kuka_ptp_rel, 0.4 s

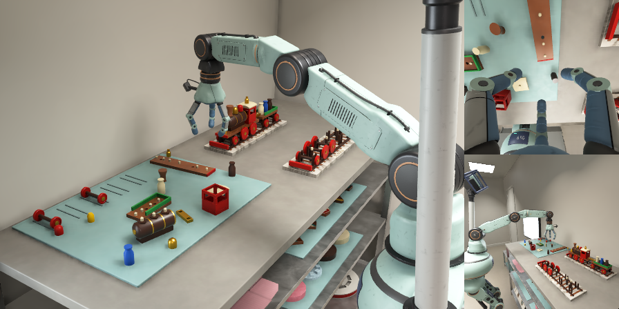R joints 19 56 32 3 83 106, 650 -216 168, 3 0 -100, -57 -82 -2, 72, tips 0 -44 147, 38 22 147, -38 22 147. Torso joints 286. Base. Camera -155 965 683, 48 -79 -39, -85 -53 1

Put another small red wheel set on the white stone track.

PTP_REL {A1 -4.12, A2 -1.36, A3 1.21, A4 -1.55, A5 -0.81, A6 -1.84}
GRIP(41.1)
SET_thumb({thumb_x 0.0, thumb_y 18.4, thumb_z 0.1})
SET_index({index_x -15.1, index_y -8.3, index_z 0.1})
SET_middle({middle_x 14.9, middle_y -8.4, middle_z 0.2})
